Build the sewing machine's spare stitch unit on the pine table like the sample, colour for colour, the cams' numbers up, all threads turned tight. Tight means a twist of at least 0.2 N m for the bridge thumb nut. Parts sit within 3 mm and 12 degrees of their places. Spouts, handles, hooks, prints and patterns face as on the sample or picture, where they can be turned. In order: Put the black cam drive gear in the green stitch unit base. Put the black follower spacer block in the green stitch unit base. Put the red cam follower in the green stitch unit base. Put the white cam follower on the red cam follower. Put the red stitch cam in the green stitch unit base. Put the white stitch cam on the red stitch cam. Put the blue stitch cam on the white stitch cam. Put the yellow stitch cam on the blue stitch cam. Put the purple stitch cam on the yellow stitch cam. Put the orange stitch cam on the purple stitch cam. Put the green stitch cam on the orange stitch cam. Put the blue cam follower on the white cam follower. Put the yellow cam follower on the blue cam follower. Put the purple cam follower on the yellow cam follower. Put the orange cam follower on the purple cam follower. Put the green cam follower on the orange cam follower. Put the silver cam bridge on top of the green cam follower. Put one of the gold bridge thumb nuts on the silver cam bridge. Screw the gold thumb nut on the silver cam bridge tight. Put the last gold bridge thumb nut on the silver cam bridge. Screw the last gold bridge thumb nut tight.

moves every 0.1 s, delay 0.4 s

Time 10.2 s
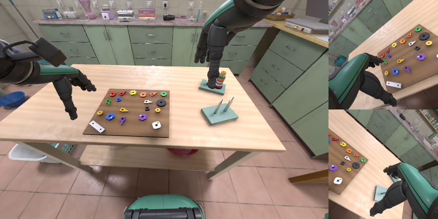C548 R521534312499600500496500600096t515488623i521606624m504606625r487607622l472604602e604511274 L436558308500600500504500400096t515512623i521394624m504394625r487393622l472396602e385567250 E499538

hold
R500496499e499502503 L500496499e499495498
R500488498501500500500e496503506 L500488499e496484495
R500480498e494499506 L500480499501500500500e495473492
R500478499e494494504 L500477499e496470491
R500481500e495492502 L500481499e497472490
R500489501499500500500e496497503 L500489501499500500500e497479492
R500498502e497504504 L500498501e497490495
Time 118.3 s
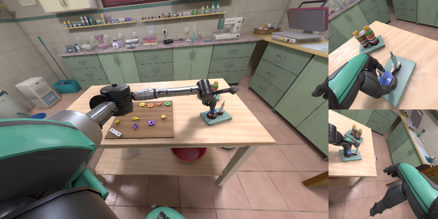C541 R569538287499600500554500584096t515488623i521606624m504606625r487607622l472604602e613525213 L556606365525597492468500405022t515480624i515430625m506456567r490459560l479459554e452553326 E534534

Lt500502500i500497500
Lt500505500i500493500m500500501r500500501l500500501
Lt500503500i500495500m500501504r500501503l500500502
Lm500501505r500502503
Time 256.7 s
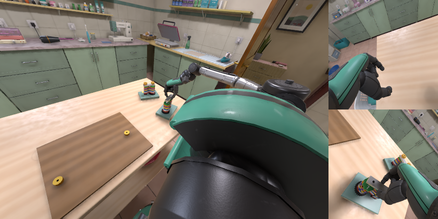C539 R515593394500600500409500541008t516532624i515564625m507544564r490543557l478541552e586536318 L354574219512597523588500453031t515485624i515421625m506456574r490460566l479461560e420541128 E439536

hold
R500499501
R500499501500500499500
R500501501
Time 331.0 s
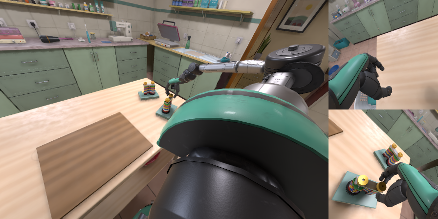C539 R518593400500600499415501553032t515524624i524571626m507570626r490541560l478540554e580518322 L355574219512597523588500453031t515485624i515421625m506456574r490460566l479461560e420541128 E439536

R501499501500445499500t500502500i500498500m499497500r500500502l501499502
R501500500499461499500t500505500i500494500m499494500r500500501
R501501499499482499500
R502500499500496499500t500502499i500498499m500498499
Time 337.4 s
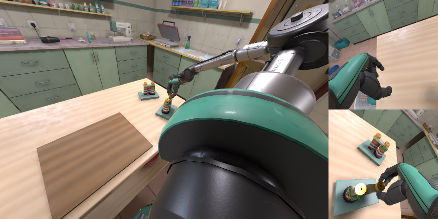C539 R518594401500600499453501588019t515530624i524565625m506562625r490543556l478542551e572501320 L354574219512597523588500453031t515485624i515421625m506456574r490460566l479461560e420541128 E439536

R499500500500471500500t500497500i500502500m500503500
R499500500500468500500i500503500m500503500
R499500500500463500500t500498500i500502500m500503500r500499501l500500501
R499500500500458500500r500498503l500498503
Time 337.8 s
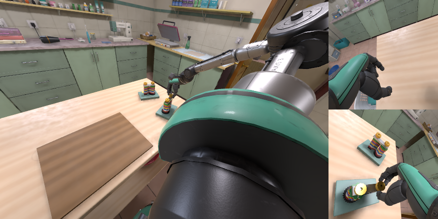C539 R518594401501600499447501585023t515528624i524568626m506565625r490543556l478542551e571501320 L354574219512597523588500453031t515485624i515421625m506456574r490460566l479461560e420541128 E439536

R500499501500452500500t500499500i500499500r500497504l501497504
R500499501500447500500m500501500r500498506l500499504
R500500501500444500500l500500503
R500500501500444500500t501499500l500500503
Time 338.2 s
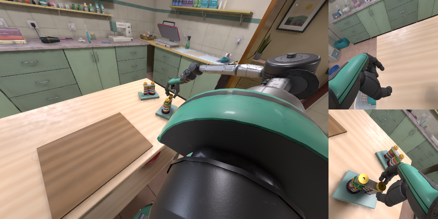C539 R518594400501600499412501548029t514526624i524570626m506568625r490543556l478542552e581520321 L354574219512597523588500453031t515485624i515421625m506456574r490460566l479461560e420541128 E439536

R500500501500444500500r500500502
R500500500500454499500t500504500i500494500m501496500r500500503l501499503
R500500499499474499500
Rt500504500m500496500
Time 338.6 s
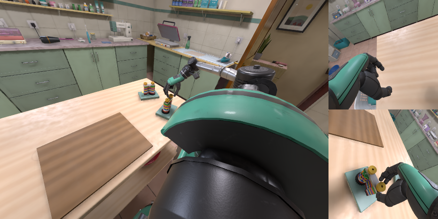C539 R518593401500600500404500473030t514525624i524569626m506569625r490540563l478540556e572532332 L354574219512597523588500453031t515485624i515421625m506456574r490460566l479461560e420541128 E439536

R502500500500500499500i499498499m500500499
R502501500501512499500t501509498i499495498m500497499r500500498l500500498
R501501500500532499500t502513496i499493497m500496498r500500497l501500497
R501500500500548499500t502513496i499492498m500495498
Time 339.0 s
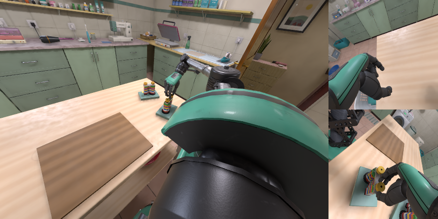C539 R518593401499600499431498427024t515527624i524565626m507566625r490540566l479539560e554538343 L354574219512597523588500453031t515485624i515421625m506456574r490460566l479461560e420541128 E439536

R501500499500555500500t502513496i498491498m499495498r500500497l501501497
R501500499500557500500t502515495i498490497m499494498r500500497
R501500499500556500500t503516495l500500498
R500500499501553500500r500500497l500500498
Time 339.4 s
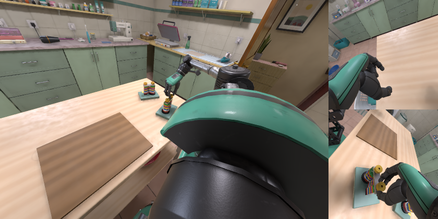C539 R518593401500600499413500451020t514530624i524564625m507564624r490540564l479539558e560536340 L354574219512597523588500453031t515485624i515421625m506456574r490460566l479461560e420541128 E439536

R501500500501548500500l500500498
R501500500501542500500
R501500500501536500500r500501498l500501498e489460493
R501500500501531500500
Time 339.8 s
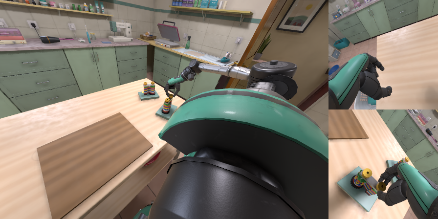C539 R518594401501600498404501530019t514530623i524564625m506564624r490540561l479540555e578527327 L354574219512597523588500453031t515485624i515421625m506456574r490460566l479461560e420541128 E439536

R501499500501527500500
R500500500500521500500t501508498i499494499m500497499
R500500500500511501500t500501500i500499500m500499500r500500501l500500501
R501500500500499501500t500499500i500501500m500501500
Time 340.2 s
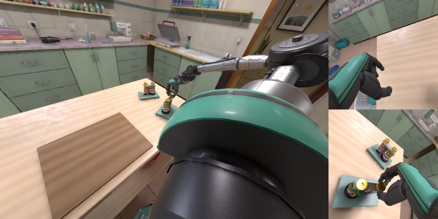C539 R518594401501600499437501578019t514530623i524564625m506564624r491540558l479540552e578511320 L354574219512597523588500453031t515485624i515421625m506456574r490460566l479461560e420541128 E439536

R502500501500487500500t500499500i500502500m500502500
R501500501500478500500t500498500i500502500m500503500
R500500500499472500500i500502500
R499500500499467500500m500501500
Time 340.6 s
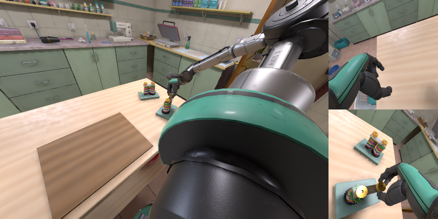C539 R518594400500600499457501590021t514529624i525565625m506564624r491541558l478541552e567497321 L354574219512597523588500453031t515485624i515421625m506456574r490460566l479461560e420541128 E439536

R499500500500463500500
R499500500501458500500
R499499500501452500500t500498500i499501500m500501500r500500502l501499502
R500499501500447500500m500502501r500499504l501498503
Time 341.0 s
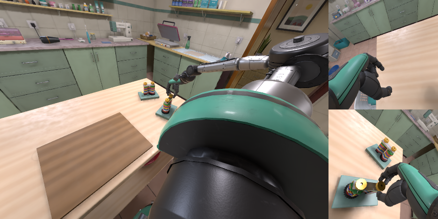C539 R518594401500600499430501571026t514527624i525568626m506567624r491541558l478541553e578511320 L354574219512597523588500453031t515485624i515421625m506456574r490460566l479461560e420541128 E439536

R500500501500445500500t501498501l501498503
R500500501500444500500r500499503l500499503
R500500501500443499500m501501500
R500500500500453499500t500505500i500495500m501495500r499501504l500501503
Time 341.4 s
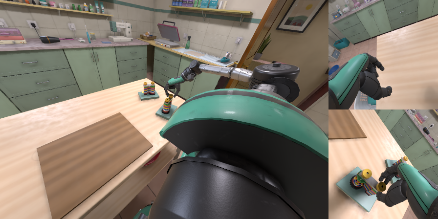C539 R518593401500600500401500514027t514526624i524569625m506568624r491541559l479540554e579528325 L354574219512597523588500453031t515485624i515421625m506456574r490460566l479461560e420541128 E439536

R500500499499475499500
R501500499500492499500
R502500500500498499500t501506498m500499499
Rt501513496i499495498m499497498r500500497l500500498
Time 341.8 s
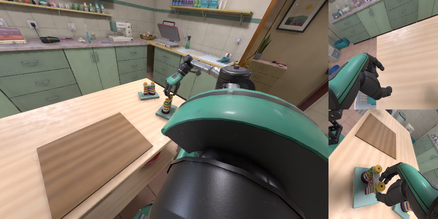C539 R518593401499600500422499437029t515525625i524569625m506569625r491539563l479539557e561536339 L354574219512597523588500453031t515485624i515421625m506456574r490460566l479461560e420541128 E439536

Rt502517495i498492497m499494497
Rt502516495i498491497m499493497r500500497l501500497
R500500499500511499500t503517495i499490497m500492497r500500497
R501500500501533499500l501501498
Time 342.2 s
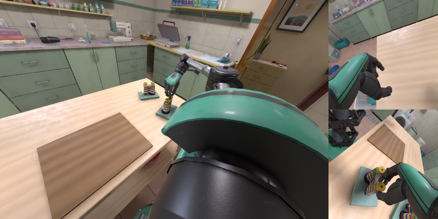C539 R518593401499600499432499427022t515529624i524566626m507565625r490540566l479539559e553539343 L354574219512597523588500453031t515485624i515421625m506456574r490460566l479461560e420541128 E439536

R501500499501550500500t503518494r500500497l500500498
R501500499500556501500i498490497l500500498
R501501499500557501500t502517495m500493498r500501497l500500498
R500501499500556500500
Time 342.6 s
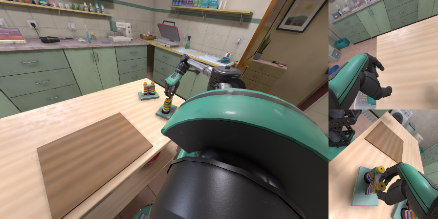C539 R518594401501600499423500436019t515530624i524565625m506564624r490540562l479540556e555538342 L354574219512597523588500453031t515485624i515421625m506456574r490460566l479461560e420541128 E439536

R500500499500553500500r500501497l500501498
R501501499501547501500
R501501499501541500500t503516495i498492498m500494498r500501498l500501498e500464486
R501500500501536500500t502515496
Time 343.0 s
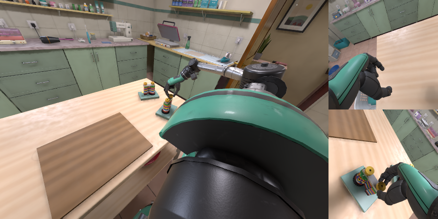C539 R518594401501600499401501511019t515531624i524565625m506564624r490541559l479540554e574529330 L354574219512597523588500453031t515485624i515421625m506456574r490460566l479461560e420541128 E439536

R501500500501531500500t502514496r500502499l500501499
R501500500500527500500t502513496m500495498
R500501500500521500500t501507498i499495499m500497499r500501500
R499501500500511500500t500501500i500499500m500499500r500499500l500499500
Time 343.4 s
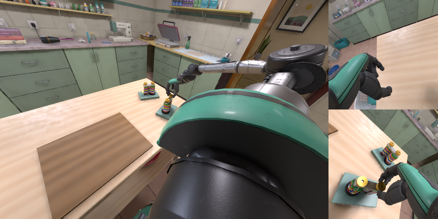C539 R518594401501600499429501570019t515531624i524565625m506564625r490542556l478541551e580516321 L354574219512597523588500453031t515485624i515421625m506456574r490460566l479461560e420541128 E439536

R500500500500499500500t500499500i500501500m500501500
R501500501500487501500t500499500i500502500m500502500r500499500
R501501501499478501500t500499500i500502500m500502500
R500501500499472500500t500498500i500503500m500503500
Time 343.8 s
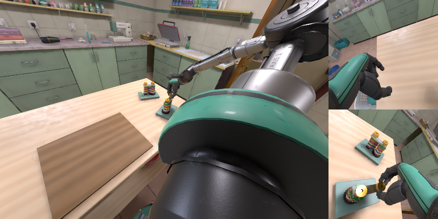C539 R518594400501600499457501590020t515530624i524566625m507564625r490543556l478542551e569498321 L354574219512597523588500453031t515485624i515421625m506456574r490460566l479461560e420541128 E439536

R499500500500468500500t500498500
R499500500500463500500t500497500i500501500r500499502l501500501
R499499500500458500500m500501500r500499506l501499505
R499499500501452500500t500498500r500499505l501499504
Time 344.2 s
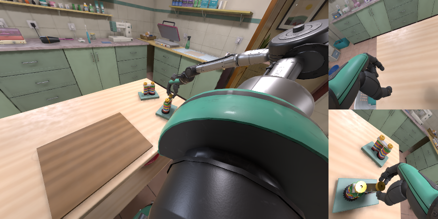C539 R518594401500600499439501579024t515528624i524568626m507567625r490542556l478541551e575506320 L354574219512597523588500453031t515485624i515421625m506456574r490460566l479461560e420541128 E439536

R500499501501448500500
R500500501500445500500r500500502l501498503
R500500501500443500500
R500500501500443499500r500500502
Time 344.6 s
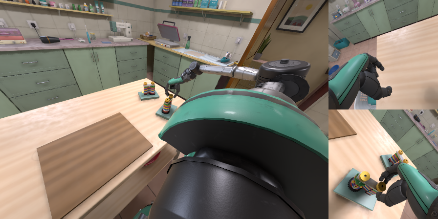C539 R518594401500600499406501533029t515525624i524570625m507569625r491541560l478540554e581524323 L354574219512597523588500453031t515485624i515421625m506456574r490460566l479461560e420541128 E439536

R500500500500454499500t500505500i500495500m500496500r499500504l500501503
R500500499499474499500
Ri500495500m500496501
R502501500500500499500t501503499i499498499m499500500
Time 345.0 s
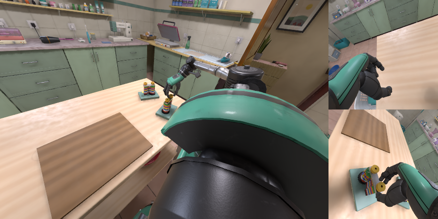C539 R518593401499600500411499454030t515524624i524570625m507569625r491541563l479538557e567534336 L354574219512597523588500453031t515485624i515421625m506456574r490460566l479461560e420541128 E439536

R502501500500512499500t501511497i499495498m499497498r500500497l500500498
R501501500500532499500t502517494i499492497m499493496
R501500499500548499500t502518494i499491497l501500497
R501500499500556500500t503517495i498490497m500493498r500500497l501501497
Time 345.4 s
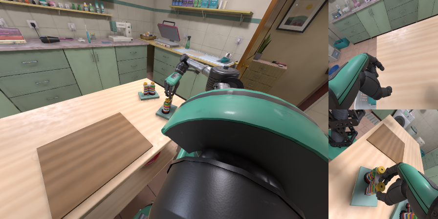C539 R518593401499600499431499428023t515528624i524565626m507565625r490541566l479539560e554538343 L354574219512597523588500453031t515485624i515421625m506456574r490460566l479461560e420541128 E439536

R501500499501557501500
R500500499501556500500r500500497l500500498
R500500499500553500500r500500497l500500498
R500500499501547501500
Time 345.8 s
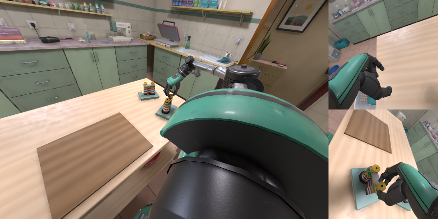C539 R518594401501600499405501470019t513531623i524565625m505564624r490540563l479539557e565534337 L354574219512597523588500453031t515485624i515421625m506456574r490460566l479461560e420541128 E439536

R500500500501541500500t504517495r500501497l500501498e500464486
R501500500501535500500
R501500500501531500500
R501500500500528500500t503514496i499491498m500496499r500501498l500501498
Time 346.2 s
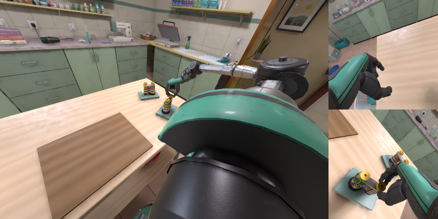C539 R518594401501600499412501547019t514530623i524565625m506564624r490540560l479540554e580523324 L354574219512597523588500453031t515485624i515421625m506456574r490460566l479461560e420541128 E439536

R499500500500521501500t501508498i499495499m500498499r500501499l500500499e465462504
R499500500500511501500t500501500i500499500m500499500r500500501l500500501
R500500500500499500500t500499500i500501500m500501500r500499501
R501500501499487500500t500499500i500502500m500501500
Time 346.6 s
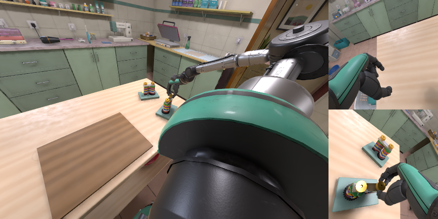C539 R518594401501600500445501584019t515531624i524565625m506563624r490541557l478541553e576507320 L354574219512597523588500453031t515485624i515421625m506456574r490460566l479461560e420541128 E439536

R501501501499478500500t500499500i500502500m500502500
R500501500500472500500t500498500i500502500m500503500
R500500499500468500500
R499500500500464500500
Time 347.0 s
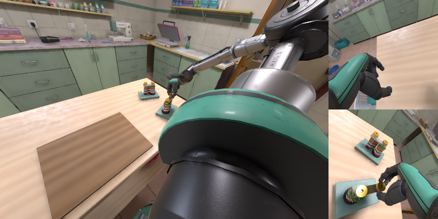C539 R518594400501600500454501589022t514528624i524566625m506564625r490541558l478541553e568497321 L355574219512597523588500453031t515485624i515421625m506456574r490460566l479461560e420541128 E439536

R499499500500458500500
R499499501500452500500t500499500m500501500r500500503l501499502
R500499501500447500500t500498500r500499504l501499504
R500500501500445500500m500502500l500500503
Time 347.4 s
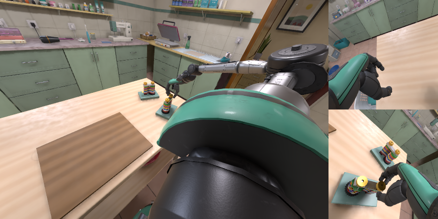C539 R518594400501600499421501562027t514527624i524569625m506567625r490541558l478541553e580516320 L354574219512597523588500453031t515485624i515421625m506456574r490460566l479461560e420541128 E439536

R500500501500444500500i500501500m501501501r500500502l500500503
R500500501500443500500t501499500r500500502
R500500500500453499500t501504500i500495500m500496500r500500504l501499503
R500501499499474499500i500495500m500495500r500500504
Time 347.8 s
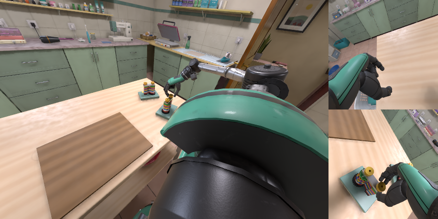C539 R518593401500600500400500494028t514525624i524569625m506568625r490540561l478540556e576530329 L354574219512597523588500453031t515485624i515421625m506456574r490460566l479461560e420541128 E439536

Ri500495500m500495500
Rt500501500i499499500m500499500
R501500500500500499500t501507499i499496499m500498499r500500498l500500498
R501500500t501512497i499494498m500496498r500500497
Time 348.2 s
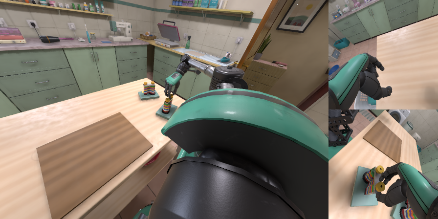C539 R518593401499600500429499430026t515526624i524567625m506567625r490540564l479540559e557538341 L354574218512597523588500453031t515485624i515421625m506456574r490460566l479461560e420541128 E439536

Rt501512497i499493498m500495498r500500497l501500497
R501500500501510499500t501513497i499491498m500493498r500500497
R501500500501532499500r500500497l501501498
R501500500500550500500t501513496r500500497l500500498
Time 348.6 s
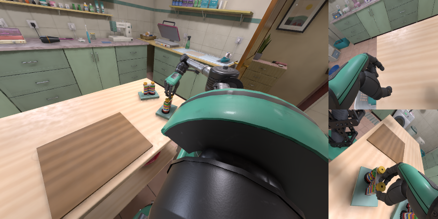C539 R518593401499600499431499428021t515529624i524565625m506565625r490540565l479539559e553539343 L354574219512597523588500453031t515485624i515421625m506456574r490460566l479461560e420541128 E439536

R502501499500557501500i498492498r500500497l500500498
R501501499500557501500t501511497i498493498m499495498l500500498
R501501499500556500500t502508498i499495499m499496499r500501497l500501498
R501501500501553500500t502507499l500501498
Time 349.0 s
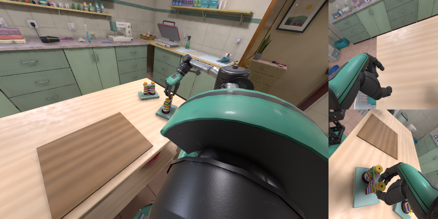C539 R518593401501600500413501451019t515530624i524564626m507564625r490540561l479540556e560536340 L354574219512597523588500453031t515485624i515421625m506456574r490460566l479461560e420541128 E439536

R501501500501547500500l500501498e511469479
R501501500501541500500t501506499i499496499m500497499r499501499
R501501500501536500500t501505499m500498499r499502499
R501501500500531500500t501503499i499497499r499501500l500500501
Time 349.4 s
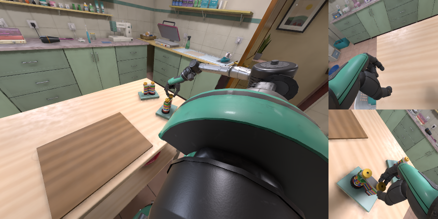C539 R518593401501600499405501531020t514530624i524564626m506564625r490540558l479540553e578526326 L354574219512597523588500453031t515485624i515421625m506456574r490460566l479461560e420541128 E439536

R502500500500527500500t501502499i499497499m500499499r500500502l500500502
R501501500500520500500t500501500i500498500m500499500r500500501l500500501
R500501500500511500500t499501500i500499500m500500501r500500499l500500499
R501500500500499500500t499500500i500501500m500501500
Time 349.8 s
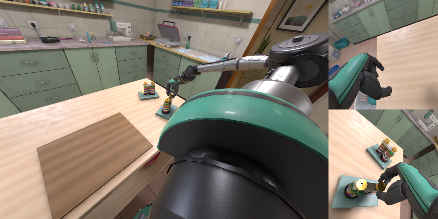C539 R518594401501600499437501578020t515529624i524565626m506564625r490542557l478541552e578511320 L354574219512597523588500453031t515485624i515421625m506456574r490460566l479461560e420541128 E439536

R502500500500487500500t500499500i500502500m500502500
R502501500500478500500t500498500i500502500m500502500
R500501500500472500500t500497500i500502500m500503500
R499500500500468500500t500496500i499503500m500503500
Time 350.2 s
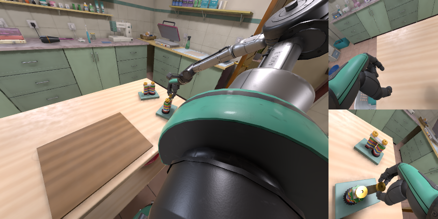C539 R518594400501600499457501590022t515528625i524565626m506565626r490542557l478541552e567497321 L354574219512597523588500453031t515485624i515421625m506456574r490460566l479461560e420541128 E439536

R499500500500463500500i499503500
R499499501500458500500r500500502l501500501
R499499501500452500500i500500499m500501500r500500504l500500503
R500499501500447500500r500499503l501499503
